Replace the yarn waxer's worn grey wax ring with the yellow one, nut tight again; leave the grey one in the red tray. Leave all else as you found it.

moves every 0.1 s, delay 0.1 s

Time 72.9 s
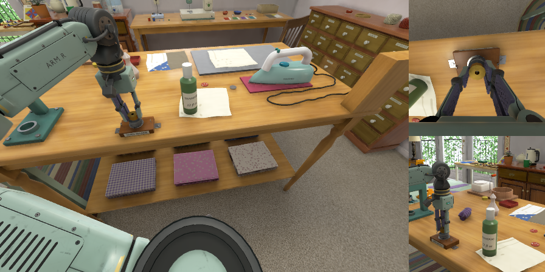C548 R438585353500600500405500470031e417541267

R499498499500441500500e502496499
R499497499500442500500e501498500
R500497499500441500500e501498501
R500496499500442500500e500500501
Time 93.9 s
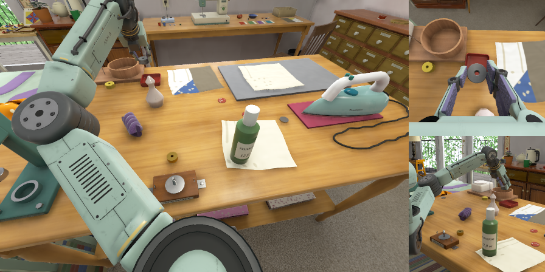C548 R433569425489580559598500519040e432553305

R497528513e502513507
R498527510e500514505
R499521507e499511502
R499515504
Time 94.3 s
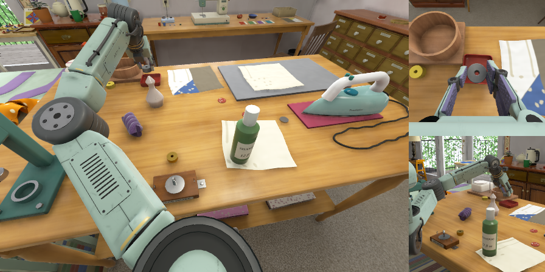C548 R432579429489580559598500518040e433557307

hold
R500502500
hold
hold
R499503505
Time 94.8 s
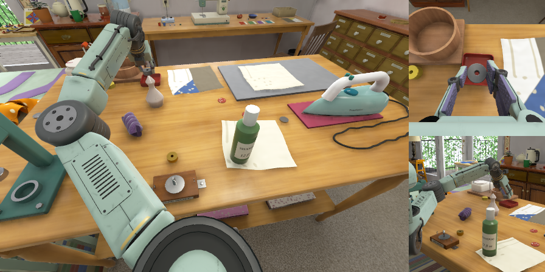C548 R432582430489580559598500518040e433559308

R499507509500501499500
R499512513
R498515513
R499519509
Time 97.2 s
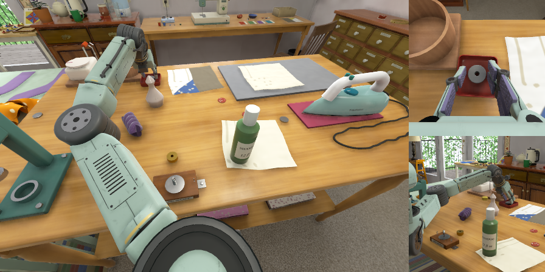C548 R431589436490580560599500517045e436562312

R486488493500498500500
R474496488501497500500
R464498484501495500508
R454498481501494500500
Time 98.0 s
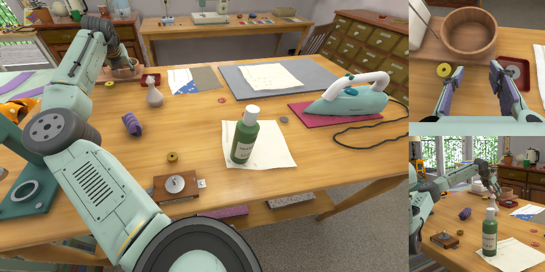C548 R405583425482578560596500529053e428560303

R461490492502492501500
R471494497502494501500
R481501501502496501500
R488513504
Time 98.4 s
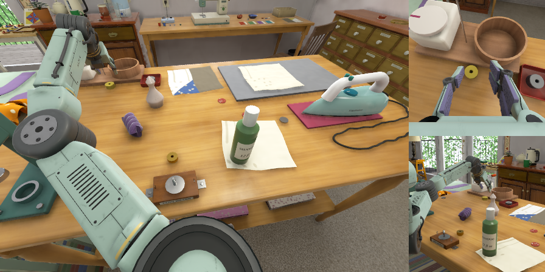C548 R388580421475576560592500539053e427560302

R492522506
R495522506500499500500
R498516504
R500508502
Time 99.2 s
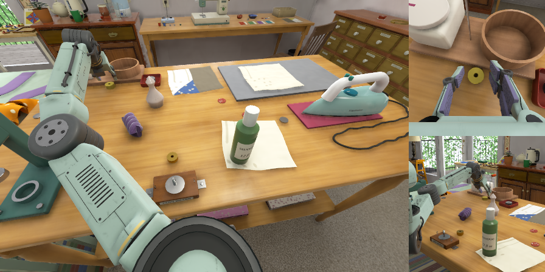C548 R384589424473575560591500541053e428565304

R498511499
R498516499
R500516500
R500513500
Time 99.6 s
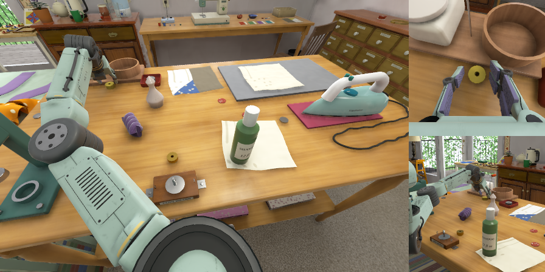C548 R384594423473575560591500541053e426568303

R500508500e498501496
R500503500
hold
hold
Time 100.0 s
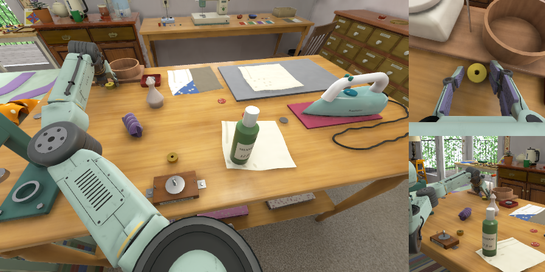C548 R384597423473575560591500541053e426568302

R500500500500500500484
hold
hold
hold
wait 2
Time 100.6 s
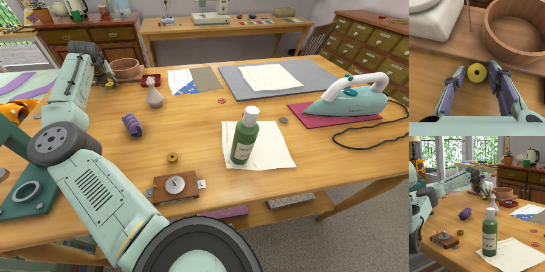C548 R384597423473575560591500541042e426568302

hold
hold
R500500500500500500495
hold
hold
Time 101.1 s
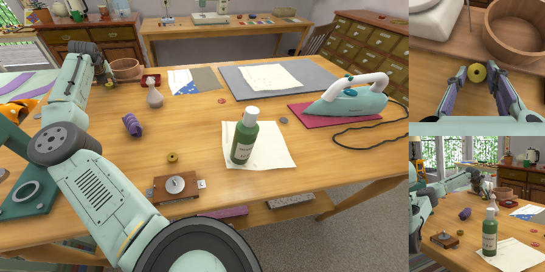C548 R384597423473575560591500541041e426568302

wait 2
R500495499
R501488498
R501480497
R502476495
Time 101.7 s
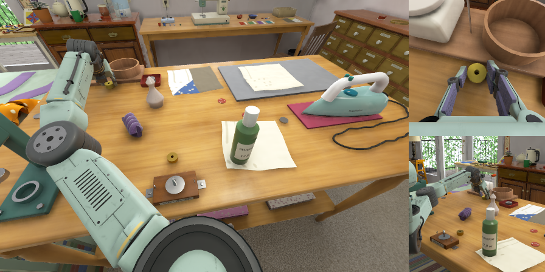C548 R384593423473575560591500541041e426566302

R505470492500499501500
R507466488500498501500
R509465486500497500500
R509467487500497500500e499479489
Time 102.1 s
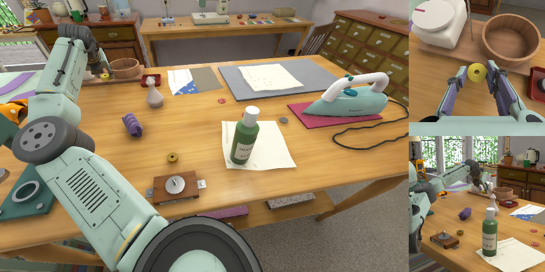C548 R386581419471575559590501543041e424560298

R508476490500498500500e499485492
R504485493500498500500e500490495
R502494497e499497498
Re500499500
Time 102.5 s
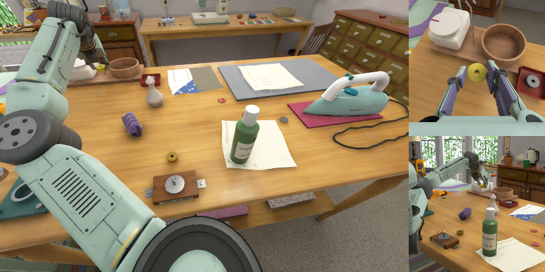C548 R389571415469575559589501546041e424555296

R500500501
hold
B499499500
B494497500
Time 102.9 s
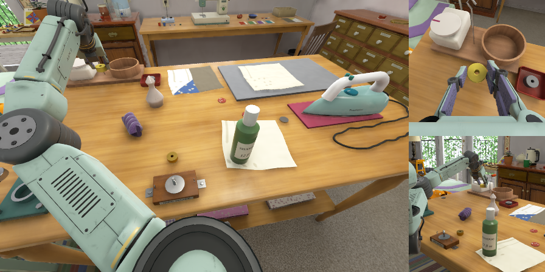C548 R389571415469575559589500546041e425555296

B485492500
B474485500
B463479500
B455475500
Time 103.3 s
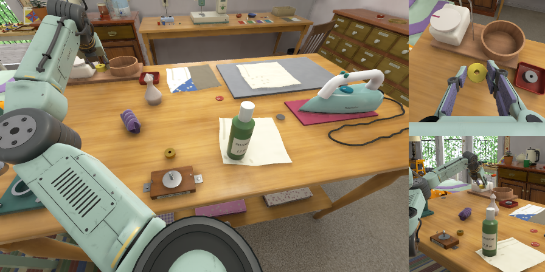C548 R389571415469575558589500546041e425555295

B449472499
B444469499
B442467500
B442467500
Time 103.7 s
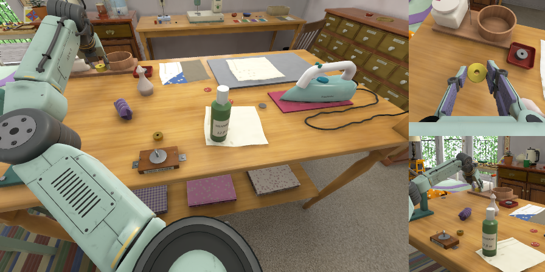C548 R389571415469575559589500546041e426555293

B444468500
B448471500
B454474500
B463479499
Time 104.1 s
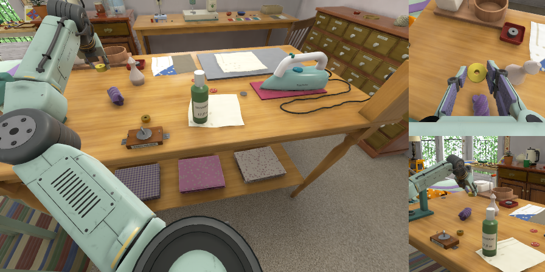C548 R389571415469575559589501546041e426555294

B472485499
B483490500
B493496500
hold
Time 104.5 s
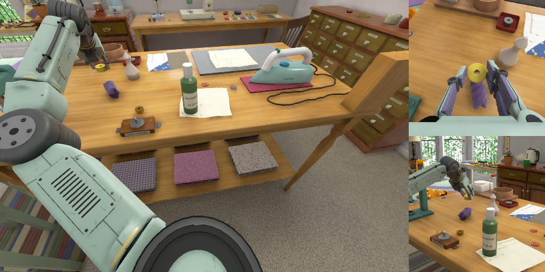C548 R389571415469575559589501546041e424555296

hold
hold
hold
hold
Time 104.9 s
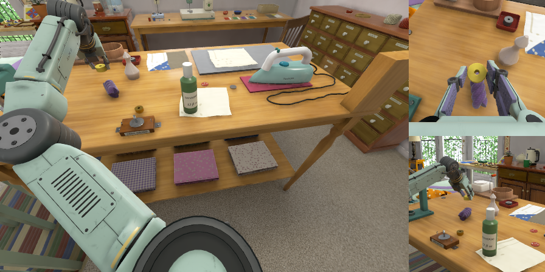C548 R389571415469575559589500546041e424555296

hold
hold
R500493500
R500485500
R501475499
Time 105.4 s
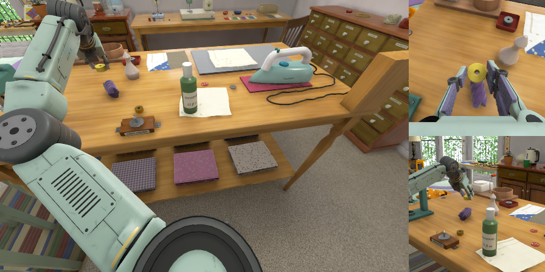C548 R389569415469575559589500546041e425553296

R502469498
R506471492
R511477485
R518490474e483493469
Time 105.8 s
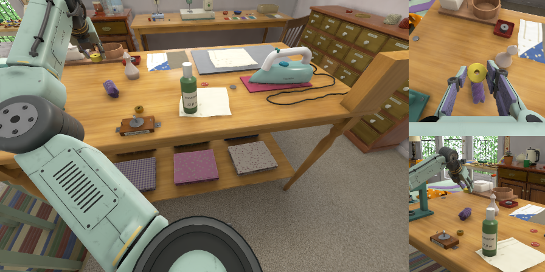C548 R391558413469575559589501546041e426548295

R525502464e476497458
R529512458e475502453
R531515456499499499500e479504455
R531515456e484504458
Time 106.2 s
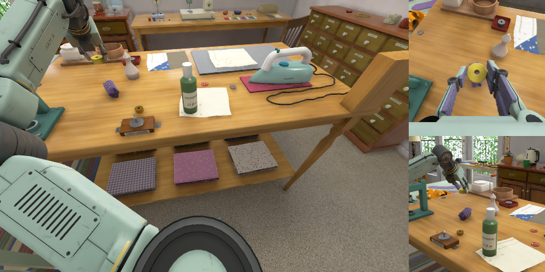C548 R401559398468574559589501547041e417548277

R532515456e487503460
R532516455e489504461
R532515455e491505463
R532515455499499499500e494503464
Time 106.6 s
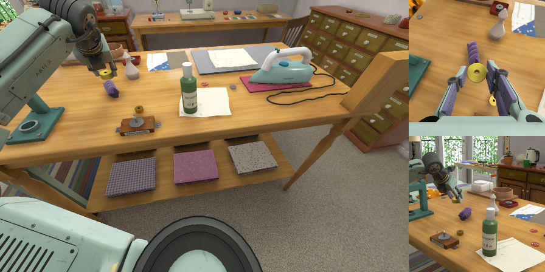C548 R415565380468574559588501547041e412550260

R532514456e496503467
R532515456e497503468
R532515456e497506469
R531514457e499504471
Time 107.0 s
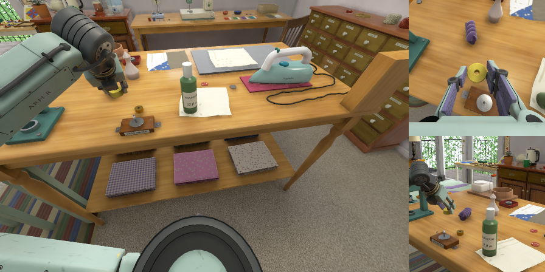C548 R428571361467574558588501548041e411551246

R529514459499499499500e500503473
R526512464e501502478
R522510469e500504481
R516507477e501502487
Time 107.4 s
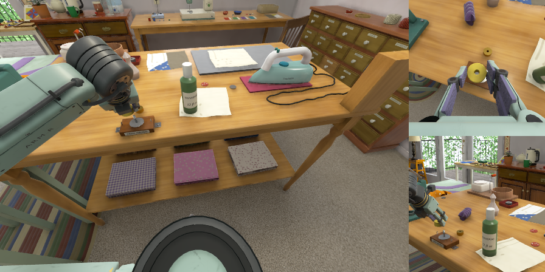C548 R440576345467575558587501549041e411552236

R511504485e500502491
R506503492e500501495
R502501497500500499500e500501498
hold
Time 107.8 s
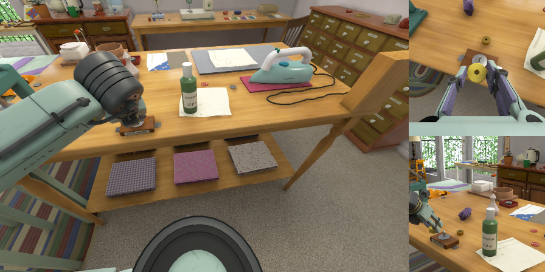C548 R444577339467575558587501549041e411553234

hold
hold
hold
hold
R498501506
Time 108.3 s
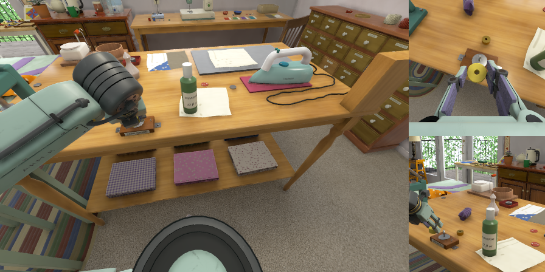C548 R444578339468575558587500549041e411553234

R496502512
R494502519
R492502522
R491503524
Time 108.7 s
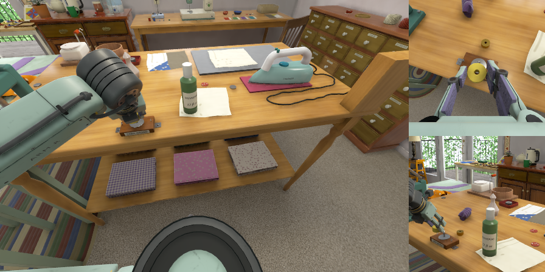C548 R441578346468575557587500549041e411553239

R492504522e500498514
R496505514
R499506506
R500506501
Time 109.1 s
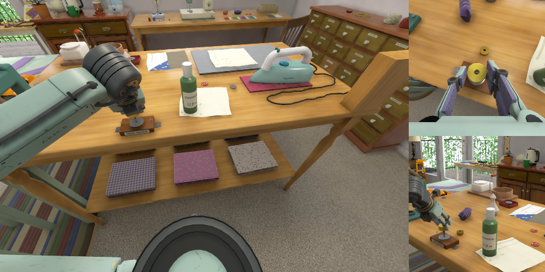C548 R439580353468575557587500549041e411552244

R499505500
R499504500
R500504500
hold
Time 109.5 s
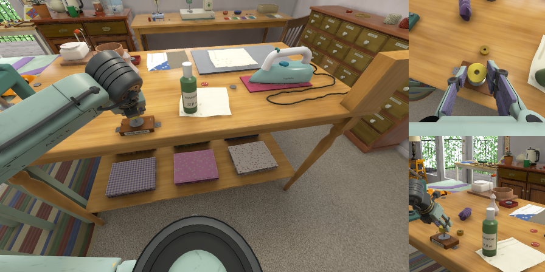C548 R439582353468575558587500549041e410554243

hold
hold
R500505500
R500510500
R500514500
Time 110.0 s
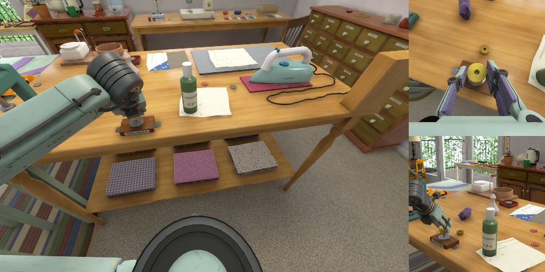C548 R439584353468575558587500549041e410555243

R500514500
R500512500
R500507500500500500513
R500504500
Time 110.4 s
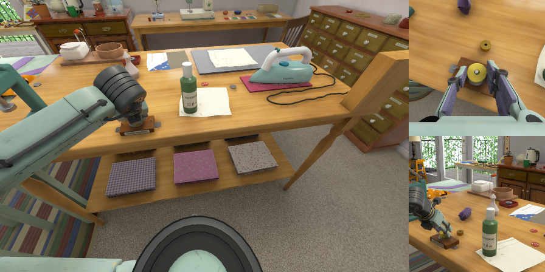C548 R439589353468575558587500549041e409557243

hold
hold
hold
hold
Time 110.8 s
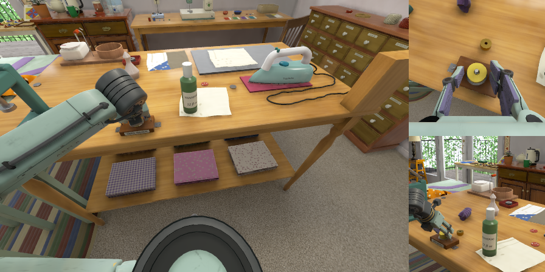C548 R439589353468575558587500549054e409557243

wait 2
R500493500
R500486500
R500478502499497497500
R498476506498493492500e504484512
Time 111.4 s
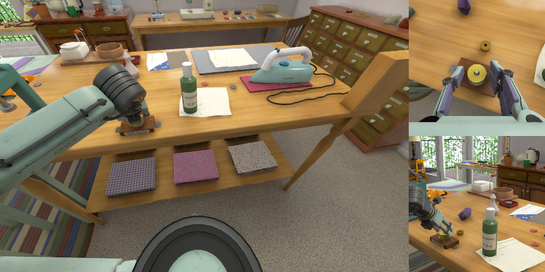C548 R439586353468575557587500549054e410555244

R496483514496485485500
R495493520494477478500
R494501524491471475500
R494503524490469476496e509491544
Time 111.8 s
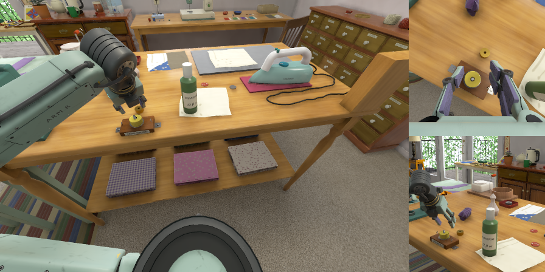C548 R437580359475586545570484570054e412551258

R494503525489467478500e512490545
R494503525488465480500e515491546
R494506525487465483500
R494509523487467486500
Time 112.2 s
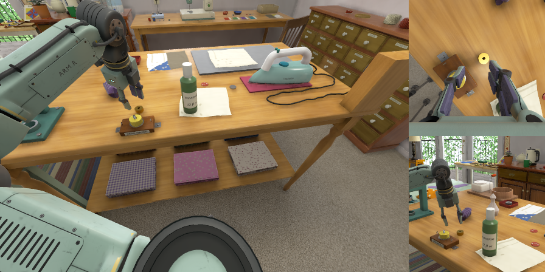C548 R435581370489597520523483596050e417547277

R495515520488471489500
R496520515490478493500
R497520509494487497500e507505516
R498516504498495499500e501504505
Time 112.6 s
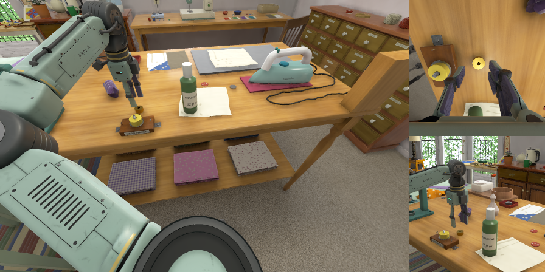C548 R433588377500600501484499599050e423550291

R499508500500499500500
hold
hold
hold
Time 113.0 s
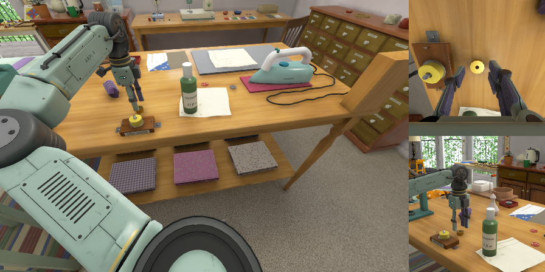C548 R432591377500600500482500598050e422551290

R500504501
R499509501
R499514500500499501500
R499514500
R500511500
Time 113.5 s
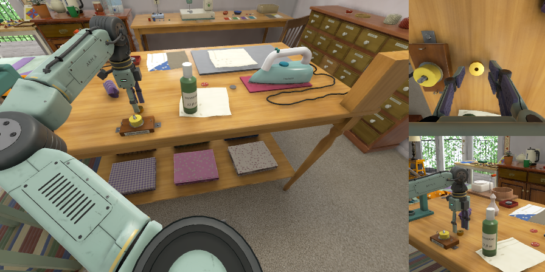C548 R432595378499600500482500598050e422553290

R500507500
hold
hold
R500500500500500500460
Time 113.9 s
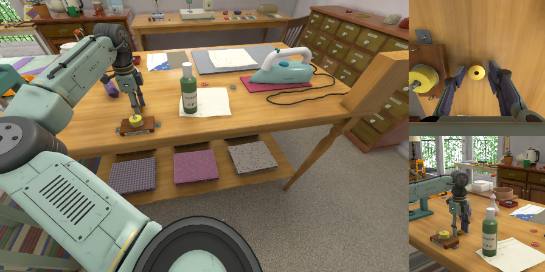C548 R432598378499600500481500598050e421555290

R500500500500500500460
R500500500500500500460
R500500500500501500460
R500500500500501500464
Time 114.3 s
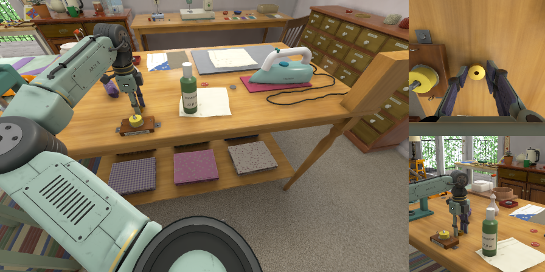C548 R432598378499600500481500598032e421555290

hold
hold
hold
hold
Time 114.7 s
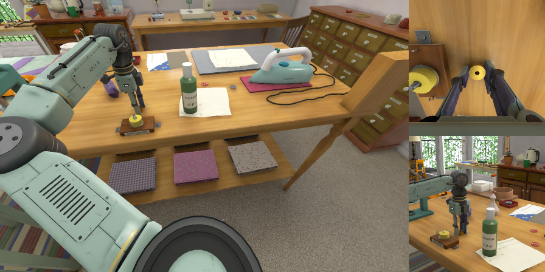C548 R432598378499600500482500598031e421555290

hold
R500494500501493499500
R500488500501484499500
R500479500500470499500e506483500
